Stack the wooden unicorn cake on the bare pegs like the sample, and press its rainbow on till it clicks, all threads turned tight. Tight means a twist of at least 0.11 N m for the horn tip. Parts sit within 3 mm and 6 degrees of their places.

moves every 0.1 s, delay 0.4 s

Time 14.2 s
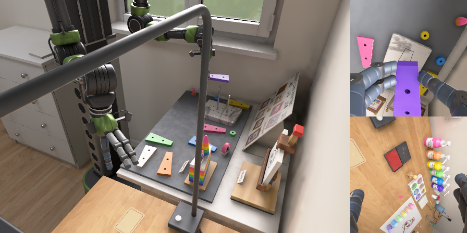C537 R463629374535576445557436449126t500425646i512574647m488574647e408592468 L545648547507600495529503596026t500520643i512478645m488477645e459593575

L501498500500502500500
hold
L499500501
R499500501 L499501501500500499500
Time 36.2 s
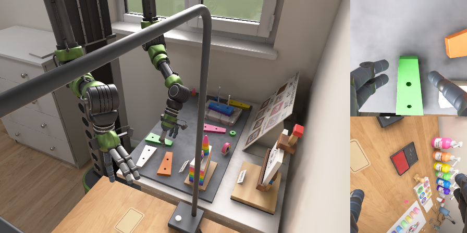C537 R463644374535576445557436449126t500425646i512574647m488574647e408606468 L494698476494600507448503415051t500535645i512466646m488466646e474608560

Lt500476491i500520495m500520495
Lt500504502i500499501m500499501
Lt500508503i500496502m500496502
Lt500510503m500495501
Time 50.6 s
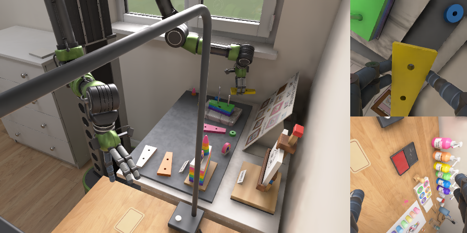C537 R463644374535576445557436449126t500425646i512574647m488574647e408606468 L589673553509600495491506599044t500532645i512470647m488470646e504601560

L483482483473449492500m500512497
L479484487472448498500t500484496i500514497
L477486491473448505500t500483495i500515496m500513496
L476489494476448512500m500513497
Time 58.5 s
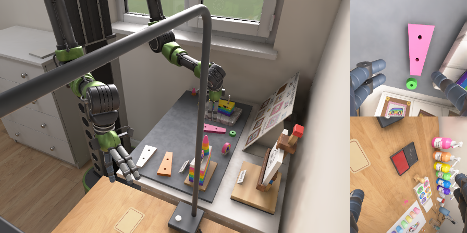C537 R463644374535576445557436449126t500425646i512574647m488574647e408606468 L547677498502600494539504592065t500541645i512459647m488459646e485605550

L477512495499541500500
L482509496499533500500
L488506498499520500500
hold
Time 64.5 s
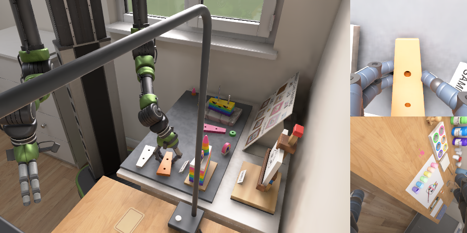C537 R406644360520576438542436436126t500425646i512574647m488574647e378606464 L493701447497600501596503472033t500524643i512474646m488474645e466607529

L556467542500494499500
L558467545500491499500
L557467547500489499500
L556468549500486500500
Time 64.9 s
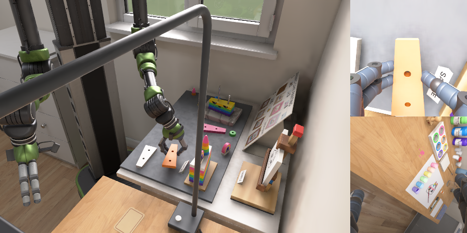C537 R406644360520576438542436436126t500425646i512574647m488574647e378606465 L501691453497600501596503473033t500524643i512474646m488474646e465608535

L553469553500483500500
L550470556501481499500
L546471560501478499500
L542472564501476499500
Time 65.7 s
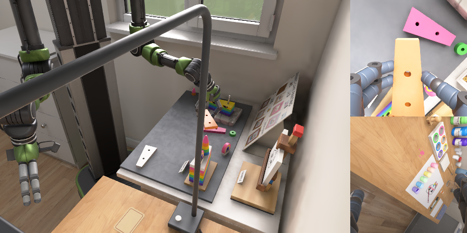C537 R406644360520576438542436436126t500425646i512574647m488574647e378606464 L540669489497600499600503509033t500524643i512474646m488474646e461608547

L523480568501465500500
L521483562501467500500
L517491550501473500500
L513498537501480500500
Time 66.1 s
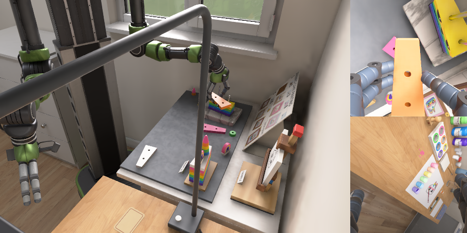C537 R406644360520576438542436436126t500425646i512574647m488574647e378606464 L553660514498600498589503545033t500524643i512474646m488474646e461608547

L507501522501489500500
L503501510
hold
Lt500470487m500527490
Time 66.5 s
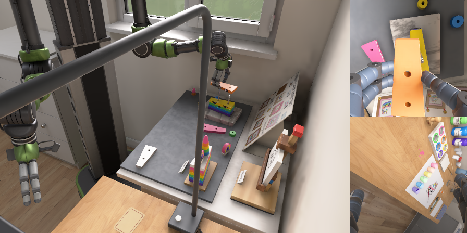C537 R406644360520576438542436436126t500425646i512574647m488574647e378606464 L560655535498600497566503575033t500524643i512474646m488474646e465608545

hold
hold
hold
L499499500
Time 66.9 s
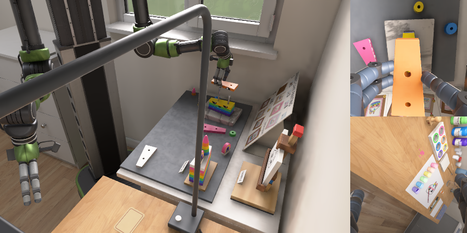C537 R406644360520576438542436436126t500425646i512574647m488574647e378606464 L561656539498600498561503579033t500524643i512474646m488474646e467608544

hold
L499499500
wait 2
L498500502499498499500
L498502503497497499500
L498505503497497499500
L498508502
L498510501
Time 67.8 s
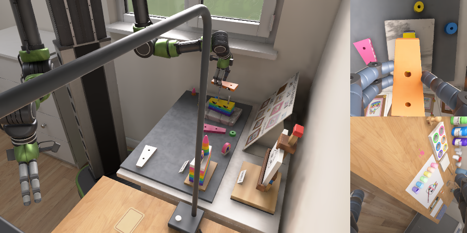C537 R406644360520576438542436436126t500425646i512574647m488574647e378606464 L561656539498600498561503579033t500524643i512474646m488474646e467608544

L499509501
L500507500
L500506501
hold
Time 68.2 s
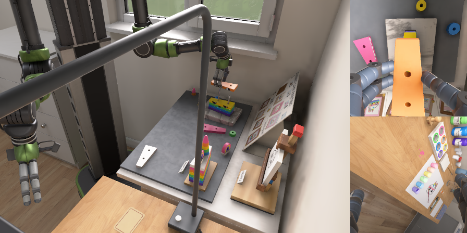C537 R406644360520576438542436436126t500425646i512574647m488574647e378606464 L561657539499600495559504581033t500524643i512474646m488474646e466608545

L499501501
hold
hold
hold
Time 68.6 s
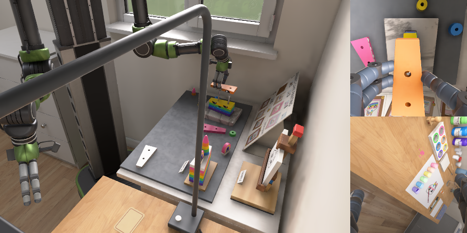C537 R406644360520576438542436436126t500425646i512574647m488574647e378606464 L561661539499600495559504581033t500524643i512474646m488474646e466608545

L500505501
L500512501
L499516501
L499515500
L499513500t500471488m500528489
L499510500
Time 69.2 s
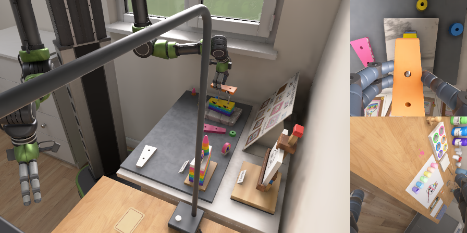C537 R406644360520576438542436436126t500425646i512574647m488574647e378606464 L561661539499600495559504581033t500524643i512474646m488474646e466608545

L499506501
hold
hold
hold
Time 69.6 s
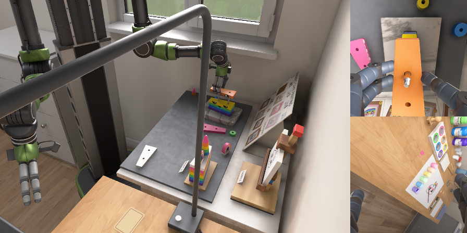C537 R406644360520576438542436436126t500425646i512574647m488574647e378606464 L561667539499600495559504581033t500525643i512474646m488474646e466608545

L500510501
L500520501
L499526501
L499526500
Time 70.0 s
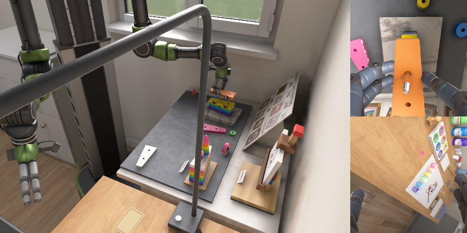C537 R406644360520576438542436436126t500425646i512574647m488574647e378606464 L561669539499600495559504581033t500525643i512474646m488474646e466608545

L499520500
L500513501
L500505501
hold
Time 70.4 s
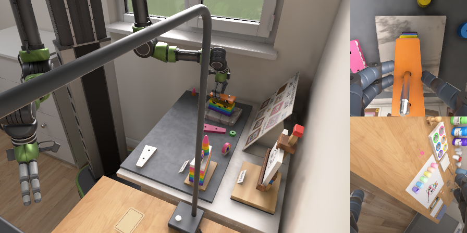C537 R406644360520576438542436436126t500425646i512574647m488574647e378606464 L561676539499600495559504581033t500525643i512474646m488474646e467608545

hold
L499501501t500484495i500514496m500515496
Lt500499500i500501500m500501500
Lt500501500i500499500m500499500
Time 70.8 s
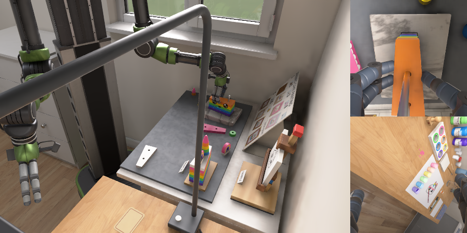C537 R406644360520576438542436436126t500425646i512574647m488574647e378606464 L561680539499600495559504581033t500525643i512474646m488474646e468608544

L499500501t500502500i500497500m500497500
Lt500503500i500497500m500497500
L500496500t500508500i500492500m500492500
L500481500500498500500t500518501i500485500m500485500
L500464497500496500500t500515501
L504451486501492500500
L508449471501489500500i500495500m500496500
L513467452501488501500t500502501
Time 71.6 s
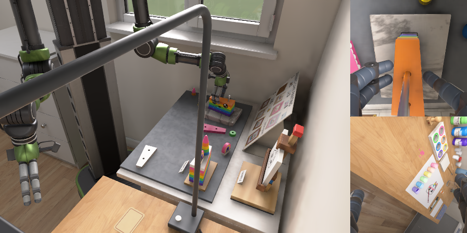C537 R406644360520576438542436436126t500425646i512574647m488574647e378606464 L561680539499600495559504581047t500532644i512468646m488468646e468608544

L511491439500487501500i500499501
L495513438500487501500
L475526444500486501500
L458537457501486500500
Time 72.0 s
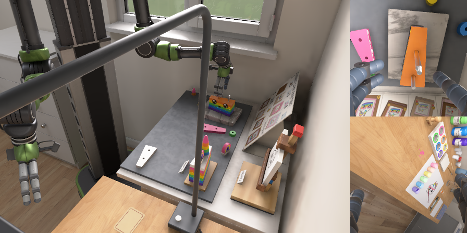C537 R406644360520576438542436436126t500425646i512574647m488574647e378606464 L563663533500600496550503587071t500544645i512456646m488456646e470608544

L453543469500487500500
L460550481500488500500
L473552489500489501500
L486547494500492501500
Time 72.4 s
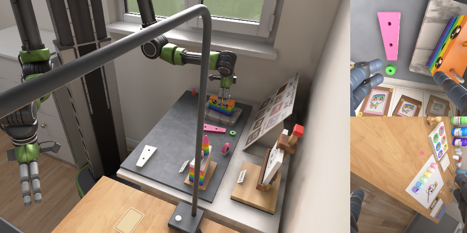C537 R406644360519576438542436436126t500425646i512574647m488574647e378606464 L560669511500600497534503594072t500546646i512456647m488456646e478607538

L494539498499494501500
L498524500
hold
hold
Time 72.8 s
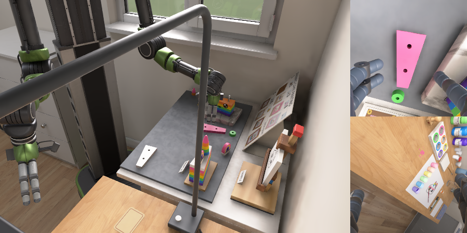C537 R405644360520576438542436436126t500425646i512574647m488574647e378606465 L547686504500600498520502598072t500546646i512456647m488456646e475607537

L499499501
hold
L500501501t500496500i500504500m500504501
L500507501t500490500i500510500m500505501
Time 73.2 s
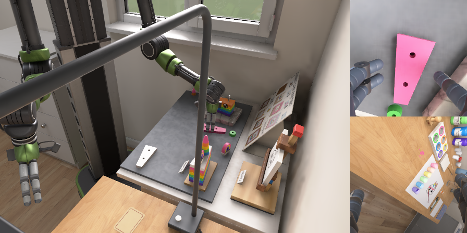C537 R406644360520576438542436436126t500425646i512574647m488574647e378606464 L546695503500600498516502599072t500546646i512456647m488456646e478606534

L499514501501501500500m500505500
L498516501t500495500i500505500m500505500
L499513501t500497500i500503500m500505500
L499507501m500501500
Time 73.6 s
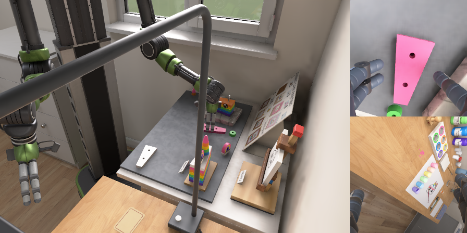C537 R406644360520576438542436436126t500425646i512574647m488574647e378606465 L546695503500600497516503599069t500544646i512457647m488457647e478606534

L499503501t500492498i500506499m500504499
Lt500485497i500511498m500509498
Lt500499500i500500499m500502500
Lt500504501i500497501
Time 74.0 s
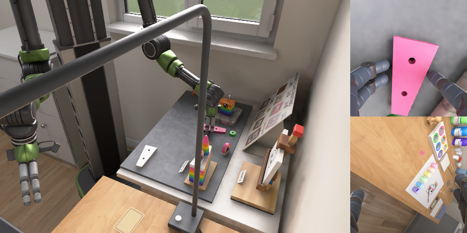C537 R406644360520576438542436436126t500425646i512574647m488574647e378606464 L546700503500600498517502599055t500536646i512465647m488463647e480606533

Lt500496500i500504500m500503500
Lt500481495i500516497m500515497
Lt500468488i500526492m500525493
Lt500466485i500528491m500526492
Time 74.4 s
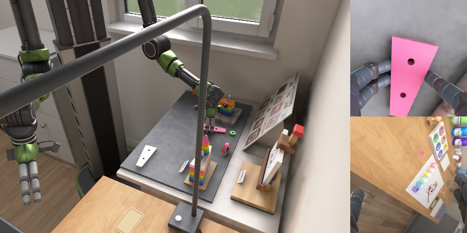C537 R406644360520576438542436436126t500425646i512574647m488574647e378606465 L546701503500600499517501599045t500530645i512468646m488467646e481606533

Lt500469487
L500498501t500475491i500523494m500521495
L500497500t500479493i500520495m500518496
hold
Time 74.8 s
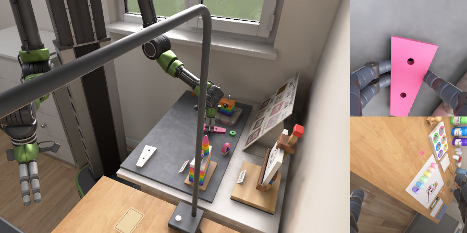C537 R406644360520576438542436436126t500425646i512574647m488574647e378606464 L546701503500600499517501599041t500528644i512470646m488470646e481606533

hold
L499499501
hold
hold
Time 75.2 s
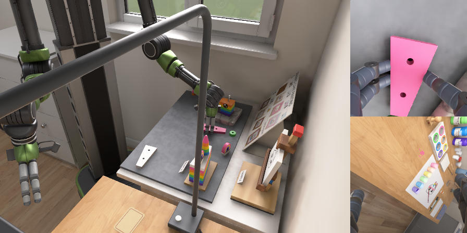C537 R406644360520576438542436436126t500425646i512574647m488574647e378606464 L546700503500600498517502599041t500527644i512469646m488470646e481606533

hold
R499499501 L500499501
R499494501e500494499 L500494501e500495500
R499486501e500486499 L500486501e500486500
R499478501e500479499 L499478501e500479500
R499475501e500475499 L499474500e500476500
R499478501e500477499 L499477500e501477499
R500486501e500484499 L500485500e502484499
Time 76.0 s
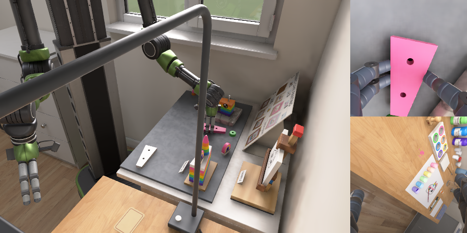C537 R406643360520576438542436436126t500425646i512574647m488574647e378606465 L546699503500600498517502599041t500527644i512469646m488470646e480605533

hold
hold
hold
hold
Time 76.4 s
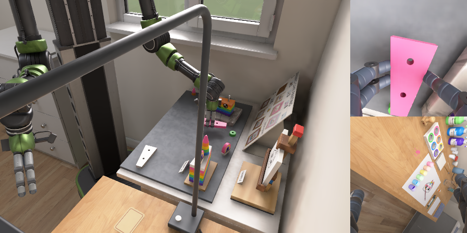C537 R406634360520576438542436436126t500425646i512574647m488574647e378598465 L546691503500600498517502599041t500527644i512469646m488470646e480598533

hold
L499494501500486499500
L499488501499472499500
L500482501498458498500
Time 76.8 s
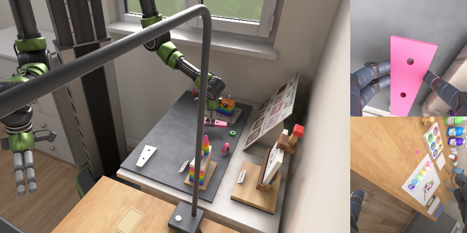C537 R406634360520576438542436436126t500425646i512574647m488574647e378596465 L546690503500600498517502599041t500527644i512469646m488470646e480596533

R499499500 L500479502497450497500
L501476504494446495500
L501475506491445493500
L502475508488445491500
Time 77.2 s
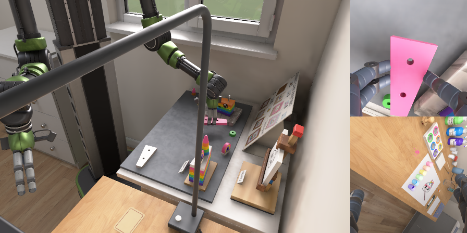C537 R406634360520576438542436436126t500425646i512574647m488574647e378596465 L546688503501600498496502600041t500527644i512469646m488470646e481596533

L503474510487445490500
L505474512486445492500
L507474515486445495500
L510474517488445501500
